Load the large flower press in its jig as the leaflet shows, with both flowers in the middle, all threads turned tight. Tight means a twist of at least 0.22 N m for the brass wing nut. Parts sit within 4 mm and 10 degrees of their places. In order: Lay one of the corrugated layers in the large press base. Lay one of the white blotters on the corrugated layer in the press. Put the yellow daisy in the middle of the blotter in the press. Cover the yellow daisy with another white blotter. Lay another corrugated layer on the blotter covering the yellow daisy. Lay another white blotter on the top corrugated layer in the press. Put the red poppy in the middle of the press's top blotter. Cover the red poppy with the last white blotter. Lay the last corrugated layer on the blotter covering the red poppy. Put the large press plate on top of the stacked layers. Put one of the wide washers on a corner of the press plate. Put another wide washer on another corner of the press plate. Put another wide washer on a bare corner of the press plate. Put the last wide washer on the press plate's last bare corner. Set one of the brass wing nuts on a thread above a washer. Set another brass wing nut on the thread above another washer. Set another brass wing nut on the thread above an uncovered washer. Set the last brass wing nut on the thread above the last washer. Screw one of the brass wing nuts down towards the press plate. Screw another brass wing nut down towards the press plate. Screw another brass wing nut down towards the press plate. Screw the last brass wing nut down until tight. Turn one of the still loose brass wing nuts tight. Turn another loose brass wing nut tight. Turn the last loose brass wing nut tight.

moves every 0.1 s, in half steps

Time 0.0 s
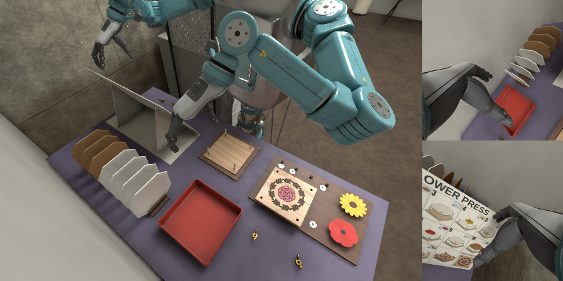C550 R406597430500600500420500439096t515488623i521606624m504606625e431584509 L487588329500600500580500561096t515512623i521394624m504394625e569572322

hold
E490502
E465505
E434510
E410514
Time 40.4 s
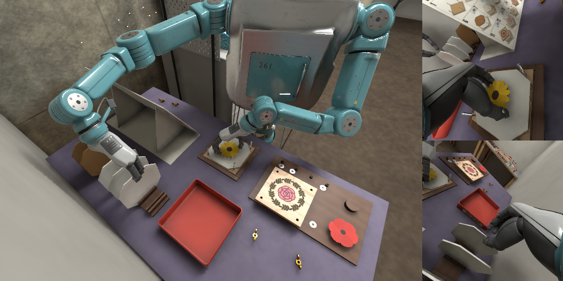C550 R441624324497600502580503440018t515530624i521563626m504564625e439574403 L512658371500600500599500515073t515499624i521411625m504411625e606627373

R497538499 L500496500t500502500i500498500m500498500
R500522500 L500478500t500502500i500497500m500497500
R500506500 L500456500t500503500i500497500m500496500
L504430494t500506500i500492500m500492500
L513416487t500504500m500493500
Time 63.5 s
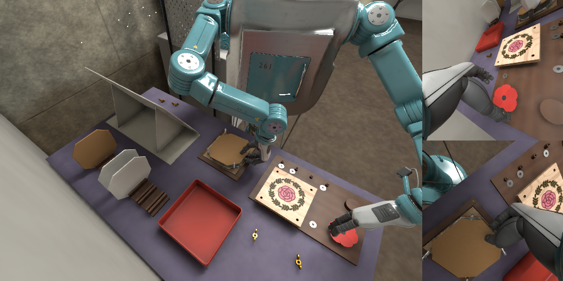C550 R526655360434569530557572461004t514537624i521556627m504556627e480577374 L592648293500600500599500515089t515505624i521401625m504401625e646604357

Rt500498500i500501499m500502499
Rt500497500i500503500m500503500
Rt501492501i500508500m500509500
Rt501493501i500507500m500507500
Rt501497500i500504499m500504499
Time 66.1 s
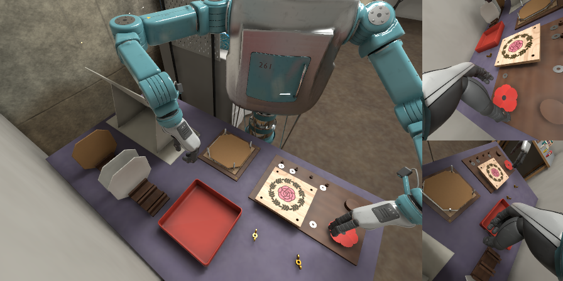C550 R474625342469594516577535446018t515531624i521563625m504564625e436565408 L592648293500600500599500515089t515505624i521401625m504401625e646604358

R396470477490502482500
R396472477490502482500
R397468475489502480500
R397468475489502480500
R398476477490502482500
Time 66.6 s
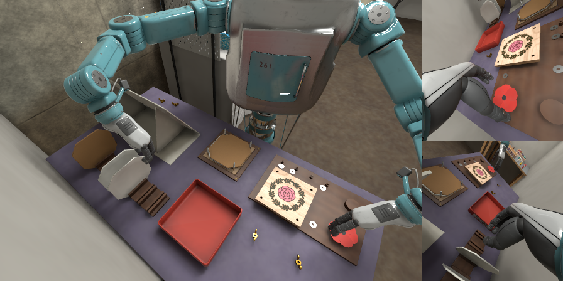C550 R447616336487599507580514442018t515531624i521563625m504564625e433567414 L592648293500600500599500515089t515505624i521401625m504401625e646604358

R400488478490502482500
R423508483494502487500
R456530489496502493500
R482534495
R494520500
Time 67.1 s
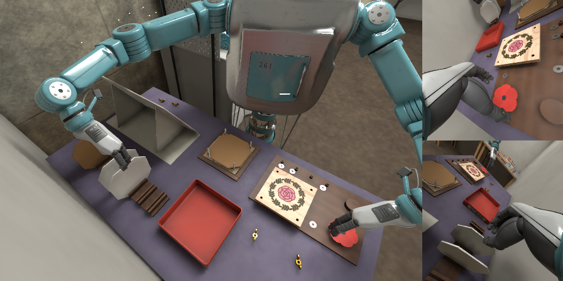C550 R430620332498600502580502440018t515530624i521563625m504564625e436570408 L592648293500600500599500515089t515505624i521401625m504401625e646604358

hold
hold
hold
hold
R500518500
R500536500e500508500
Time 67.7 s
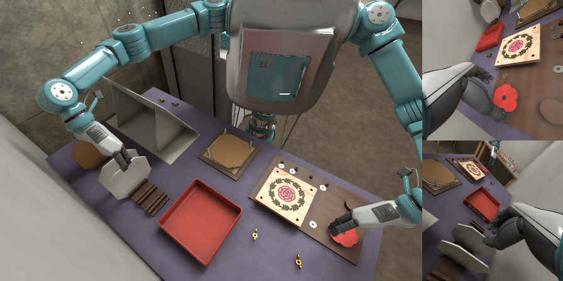C550 R430621332498600502580503440018t515530624i521563625m504564625e436571408 L592648293500600500599500515089t515505624i521401625m504401625e646604358

R500544500501500502500
R497538499
R500522500
hold
R500500500
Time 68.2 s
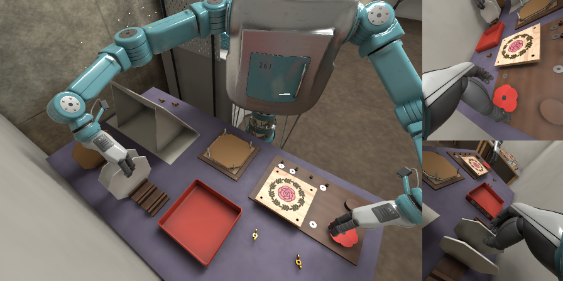C550 R430629332497600502580504440018t515530624i521563625m504564625e437573407 L592648293500600500599500515089t515505624i521401625m504401625e646604357

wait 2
Rt500503500i500499500m500497500
Rt500505500i500497500m500495500
Rm500495500
Rt500505500i500497500m500495500
Rt500504500i500496500m500495500
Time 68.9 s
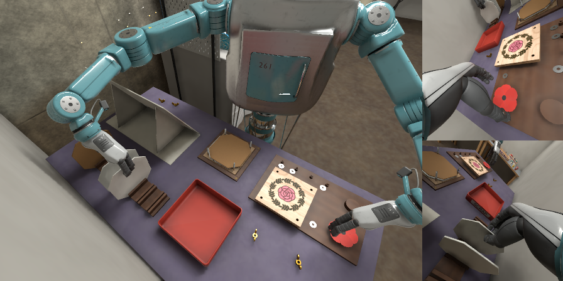C550 R430629332497600502580504440009t515536624i521561625m504558625e437574407 L592648293500600500599500515089t515505624i521401625m504401625e646604358

Rt500504500m500495500
Rt500504500i500496500m500495500
Rt500505500i500496500m500495500
Rt500500499m500500499
Rt500499499i500496500
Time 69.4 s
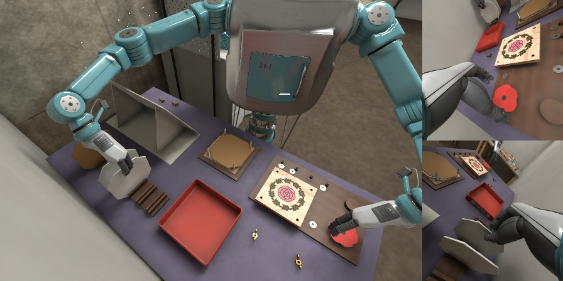C550 R430629332497600502580504440001t515539625i521555625m504554626e437573407 L592648293500600500599500515089t515505624i521401625m504401625e646604358

Ri500496500
Rt500503500i501500500m501499500
Rt501509498i500499499m501497500
Rt501511497i500498498m500497499
Rt501509497i499496498
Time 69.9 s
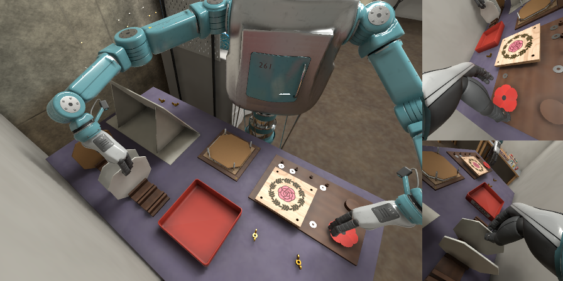C550 R430629332497600502580504440000t515540624i521554625m504554626e437574407 L592648293500600500599500515089t515505624i521401625m504401625e646604358

Rm500496498
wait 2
R504474501503502501500
R511444503503504503500
R535426510509512510500
R558422517516520518500
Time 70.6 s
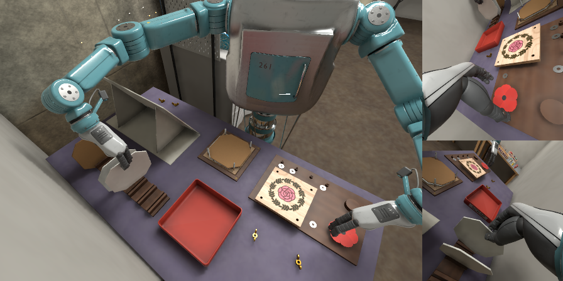C550 R434619333494600506577509437000t515540624i521554625m504553625e434569410 L592648293500600500599500515089t515505624i521401625m504401625e646604357

R569422519520524521500
R574424520520524521500e500444506
R581430524522522522500
R591440527522518522500
R599462531521512520500
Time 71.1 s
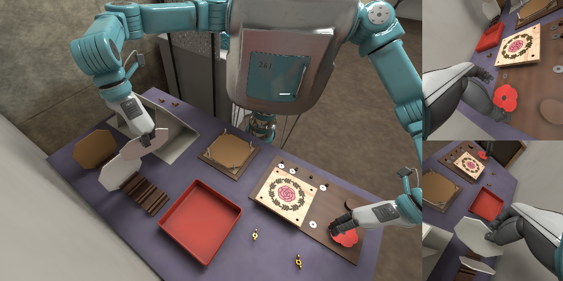C550 R451601339478594524561533428000t515540624i521554625m504553625e435555411 L592648293500600500599500515089t515505624i521401625m504401625e646604358

R605482533518506517500
R606502535518498515500
R607518537515490514500e529484459
R605530537514488510500e532490458
R604534535513486508500e539496451
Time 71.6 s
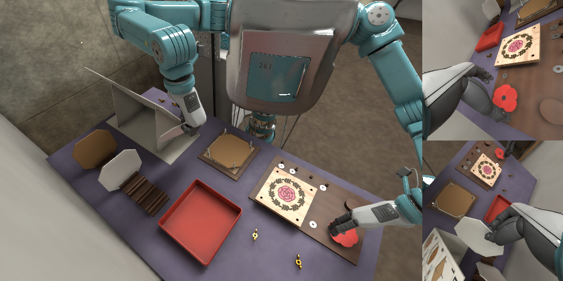C550 R482601350461584538555555436000t515540624i521554625m504553625e442550401 L592649293500600500599500515089t515505624i521401625m504401625e646604357

R604534535514486510500t500507498i500495498m500496498e546496447
R605534537514486510500
R602534536514486510500
R600536537513486508500
R595544534513488508500
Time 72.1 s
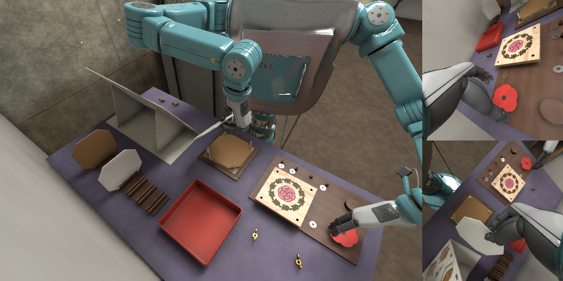C550 R509610360448574542556567452000t515540624i521554625m504553625e458551386 L592648293500600500599500515089t515505624i521401625m504401625e646604357

R583552529511488507500
R552556519506492504500e549520469
R521552508
R505532503
hold
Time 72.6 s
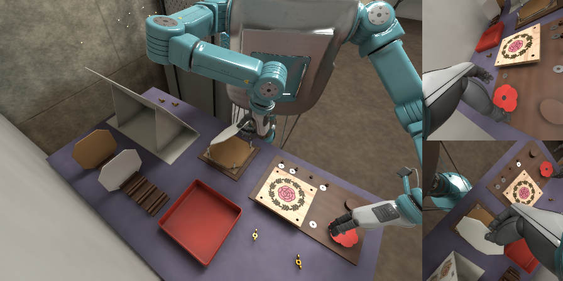C550 R521622364442570543556572458000t515540624i521554625m504553625e469556378 L592648293500600500599500515089t515505624i521401625m504401625e646604358

hold
hold
hold
R496522501504494499500
R493546504507490496500
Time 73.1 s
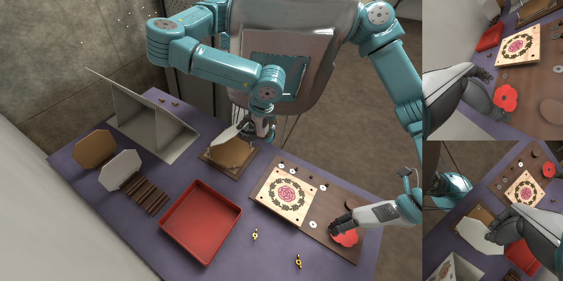C550 R521626364442569542558572461000t515540624i521554625m504553625e469558378 L592648293500600500599500515089t515505624i521401625m504401625e646604358

R493556504507490496500
R497552503503494497500
R511546494
R520540485
R523538482
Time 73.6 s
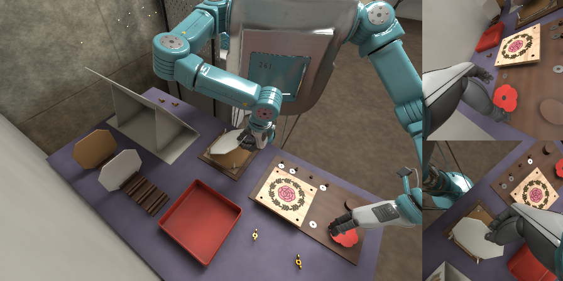C550 R522637363442570542560572465000t515540624i521554625m504553625e471566377 L592648293500600500599500515089t515505624i521401625m504401625e646604358

R518538486
R512536492
R505534496
R502532499e508512498
R502530499
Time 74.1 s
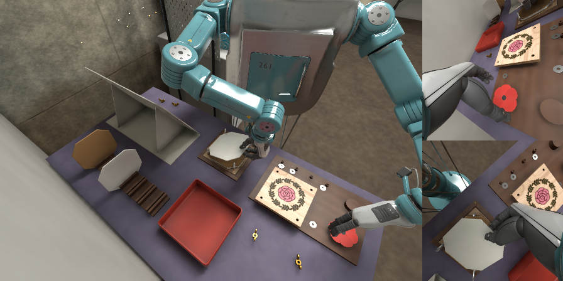C550 R525648361442569542560572465000t515540624i521555625m504554625e476572375 L592649293500600500599500515089t515505624i521401625m504401625e646604358

R503528497
R503526497
R504524499
R501520497
R502512499
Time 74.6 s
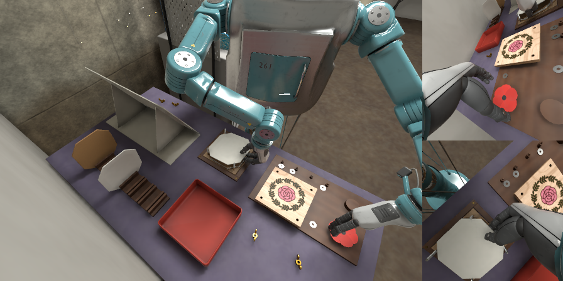C550 R526654360442569542560572465000t515540624i521556625m504554626e478576375 L592648293500600500599500515089t515505624i521401625m504401625e646604358

R500506500
R500502500
hold
Rt499506498m501494497
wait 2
Rt500503499i500497499m500497498 L500522500
Rt500501500i500500501m499500500 L498544501
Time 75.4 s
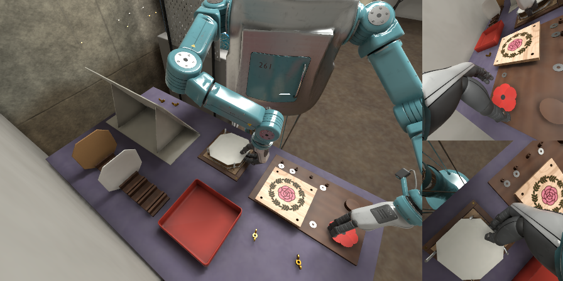C550 R526654360442569542560572465001t515540624i521556625m504554626e478576375 L592650293500600500599500515089t515505624i521401625m504401625e646605358

Rt500499500i500501500m500501500 L498552501
Rt500498500i500501499m500501500 L500544500
R508500493t500498500i500501499m500502499 L500526500
R517498488t500497500i500502500m500503500 L500508500
R522494484t500492500i500507500m500508499
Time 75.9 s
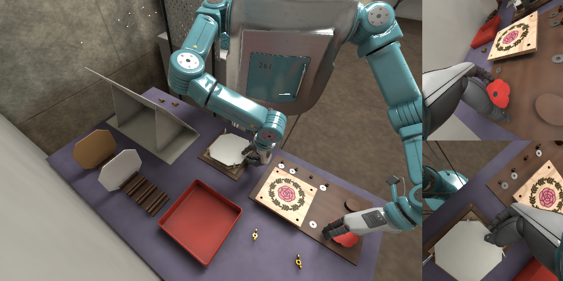C550 R528654359442570542560572465008t515536624i521560626m504559626e480577374 L592659293500600500599500515089t515505624i521401625m504401625e643608359

R520484483i500505500m500506500
R510454486t500495500i500502500
R494428489499500496500m500501500
R459432490495500491500e444452514
R422448488490502489500
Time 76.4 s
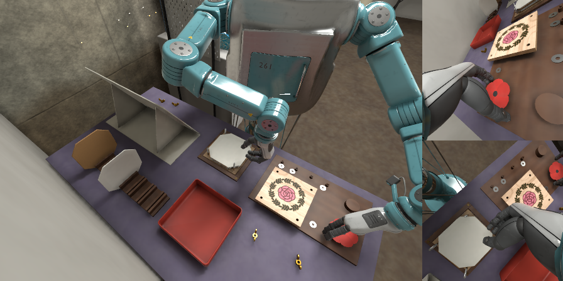C550 R524640355445573540563568463018t515530624i521563626m504564625e476570374 L592659293500600500599500515089t515505624i521401625m504401625e644608359

R401462486489502485500
R396468486489502485500
R396470486489502485500
R396470486489502485500e414486570
R394472486489502485500e424488571
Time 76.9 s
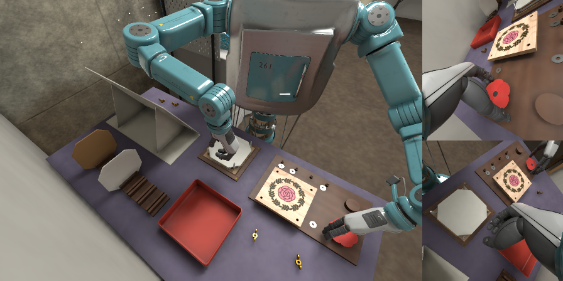C550 R497632351457585532572553454018t515530624i521563626m504564625e450565390 L592659293500600500599500515089t515505624i521401625m504401625e643608359

R396472486487502485500e433494572
R396472486487502485500e443498571
R396470486489502485500
R396472486489502485500
R396474486489502485500
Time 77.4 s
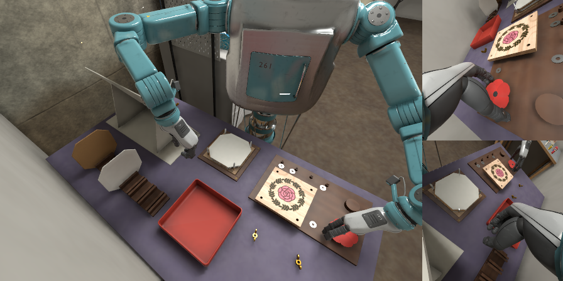C550 R470625347471593522577536448018t515530624i521563626m504564625e435564409 L592659293500600500599500515089t515505624i521401625m504401625e643607359

R396472486487502485500
R396472486487502485500
R396472486489502485500
R396472486489502485500e494498515
R396472486487502485500e497496505
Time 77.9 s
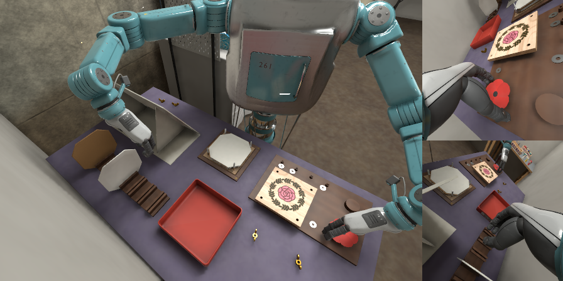C550 R442617342486598511580518443018t515530624i521563626m504564625e431565418 L592659293500600500599500515089t515505624i521401625m504401625e643607359

R396474486487502485500e504500492
R399486487489502485500e512506471
R408500488489502487500
R439522493
R472538497497502499500
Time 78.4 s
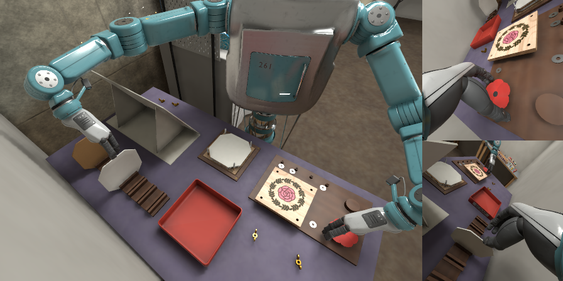C550 R421616340498600503580503441018t515530624i521563626m504564625e434567412 L592659293500600500599500515089t515505624i521401625m504401625e643607359

R491528499
R497510499
hold
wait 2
Lt500493500i500505500m500505500
Lt500487500i500511500m500511500
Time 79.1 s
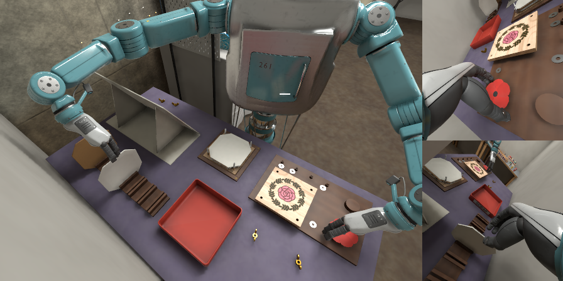C550 R420620339498600502580503440018t515530624i521563626m504564625e434569411 L592659293500600500599500515086t515503624i521403626m504402625e643607359

Lt500487500i500511500m500512500
Lt500495500i500509500m500505500
Li499500500m500499499
Lt500494500
hold
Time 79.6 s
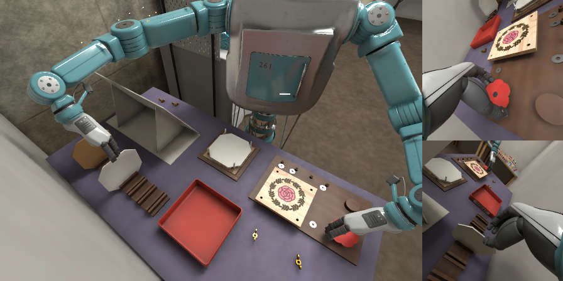C550 R420620339497600502580503440018t515530624i521563626m504564625e434569411 L592659293500600500599500515073t515496624i521409625m504409625e643607359

Li501503500m500502500
hold
hold
L500478500
L498454501
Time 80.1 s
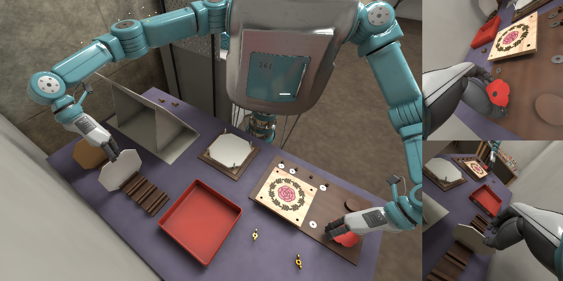C550 R420620339497600502580503440018t515530624i521563626m504564625e434569411 L592657293500600500599500515072t515496624i522409625m504409625e644607359

L499428503
L492414509
L470426529
L447450551e514496504
L434476568
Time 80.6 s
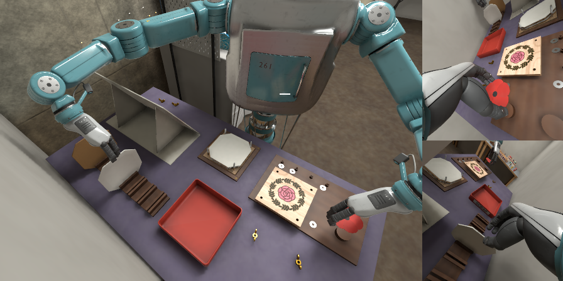C550 R420620339498600502580503440018t515530624i521563626m504564625e434569411 L585639299500600500599500515072t515496624i522409625m504409625e648603358

L427490572
L425496573
L423496574
L424496576
L426496575
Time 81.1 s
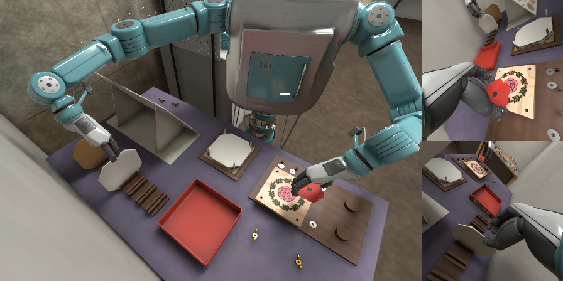C550 R420620339497600502580503440018t515530624i521563626m504564625e434569411 L565637319500600500599500515072t515496624i522409625m504409625e645608360

L425496573
L425496573
L427496572
L427496572
L425496573
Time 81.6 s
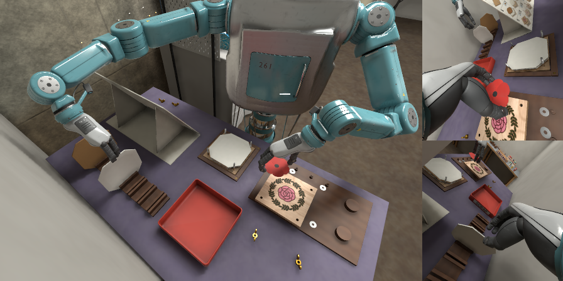C550 R420620339497600502580503440018t515530624i521563626m504564625e434569411 L545636339500600500599500515072t515496624i522409625m504409625e633614360

L425494573
L425494573
L426496575
L425496573
L427498572
